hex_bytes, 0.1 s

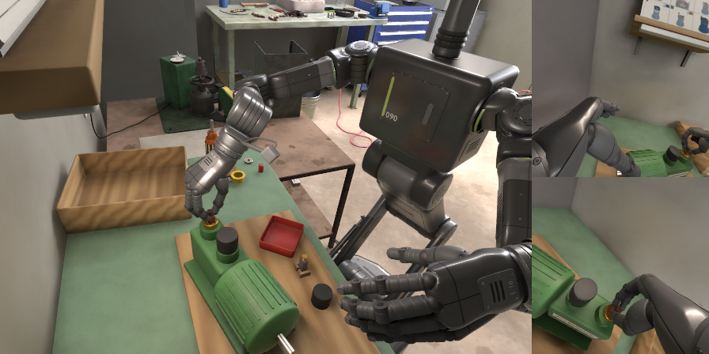R -94 483 505, 0 100 0, -82 0 -57, 7, tips 15 35 123, 24 57 125, 7 57 125, -9 41 57, -21 41 52. L 150 320 242, -64 58 51, 72 20 67, 96, tips 15 12 123, 21 -106 124, 4 -106 125, -13 -107 122, -28 -104 102. Base. Camera 670, 3 60 80, 100 -6 0

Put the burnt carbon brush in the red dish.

7FE7FB790800800800FFF8008008008008008008008008007F48097F78008008008028037FE800800800000800800800800800800800800800800800800800800800800800800
